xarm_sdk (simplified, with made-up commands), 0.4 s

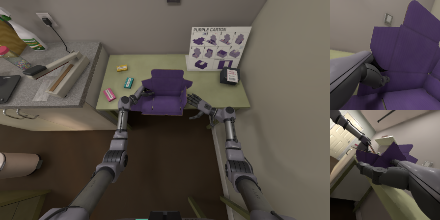R 561 -189 785, 35 62 -70, 34 61 72, 92, tips 99 40 85, 30 142 98, 5 153 102, -20 145 98, -44 122 85. L 660 86 838, 19 -84 -51, -94 -1 -33, 0, tips 16 -44 123, 21 -57 125, 5 -53 125, -11 -49 121, -29 -52 109. Base. Head 0 66. Camera 219 0 1511, 41 0 -91, 0 -100 0
right.set_servo_cartesian([561.1, -189.0, 784.5, 134.3, 0.0, 150.9])
right.set_gripper_position(818)
right.move_thumb(98.9, 40.3, 85.1)
right.move_index(30.2, 142.5, 97.6)
right.move_middle(5.0, 153.0, 102.3)
right.move_ring(-20.1, 144.8, 97.5)
right.move_little(-44.3, 122.0, 85.5)
left.set_servo_cartesian([660.3, 86.4, 837.8, -146.5, -52.7, -116.9])
left.set_gripper_position(0)
left.move_thumb(15.7, -43.7, 123.4)
left.move_index(21.4, -57.4, 124.7)
left.move_middle(5.0, -53.0, 125.0)
left.move_ring(-11.0, -49.2, 120.9)
left.move_little(-29.0, -51.7, 109.1)
base.move(0.0, 0.0, 0.0)
head.move(0.0, 65.9)

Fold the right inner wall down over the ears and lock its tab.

right.set_servo_cartesian([559.9, -161.1, 801.9, 133.3, 0.0, 149.9])
right.set_gripper_position(819)
right.move_thumb(98.8, 40.1, 84.8)
right.move_index(29.8, 142.7, 97.6)
right.move_middle(5.0, 153.4, 101.5)
right.move_ring(-20.0, 144.8, 97.5)
right.move_little(-44.5, 122.0, 85.4)
left.set_servo_cartesian([660.7, 86.5, 838.0, -146.7, -52.4, -116.7])
left.move_thumb(20.3, -76.5, 104.8)
left.move_index(19.4, -35.4, 114.2)
left.move_middle(5.0, -40.0, 117.6)
left.move_ring(-11.1, -45.0, 118.7)
left.move_little(-28.9, -51.7, 109.1)
base.move(0.1, 0.1, 0.0)
